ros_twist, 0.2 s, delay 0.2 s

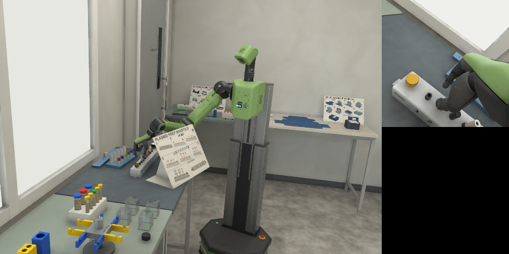R 601 -451 102, 11 5 -99, 49 -87 1, 14, tips 16 26 125, 15 67 126, 7 43 74, -10 40 66. Base. Camera 2179 707 803, -86 -45 -25, -47 88 6

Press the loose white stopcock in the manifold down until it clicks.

twist: {linear: {x: -0.023, y: -0.041, z: 0.006}, angular: {x: -0.16, y: 0.23, z: 0.24}}
gripper: {position: 0.014}
thumb: {thumb_x: 0.000, thumb_y: 0.000, thumb_z: 0.000}
index: {index_x: 0.000, index_y: 0.000, index_z: 0.000}
middle: {middle_x: 0.000, middle_y: 0.000, middle_z: 0.000}
ring: {ring_x: 0.000, ring_y: 0.000, ring_z: 0.000}
cmd_vel: {linear: {x: 0.000, y: 0.000}, angular: {z: 0.00}}
